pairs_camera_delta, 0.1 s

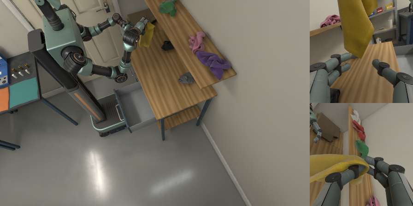R -65 -536 1179, 33 -68 66, 43 -51 -74, 0, tips 0 -1 143, 12 14 146, -12 15 147. L -159 -563 1483, 69 70 -20, -69 71 11, 44, tips 0 31 145, 12 -30 147, -12 -30 146. Base. Camera 2148, -6 -44 -90

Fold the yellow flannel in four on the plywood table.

R: position x=+0 y=+0 z=+0 rotation rx=+0.0 ry=-0.1 rz=+0.0 thumb thumb_x=+0 thumb_y=+16 thumb_z=-10 index index_x=+0 index_y=-15 index_z=-6 middle middle_x=+0 middle_y=-18 middle_z=-8 | L: position x=+0 y=+0 z=+0 rotation rx=+0.1 ry=-0.1 rz=+0.0 grip=+1 thumb thumb_x=+0 thumb_y=+0 thumb_z=+0 index index_x=+0 index_y=+0 index_z=+0 middle middle_x=+0 middle_y=+0 middle_z=+0 | base forward=+4 left=-49 turn_left=+0.0
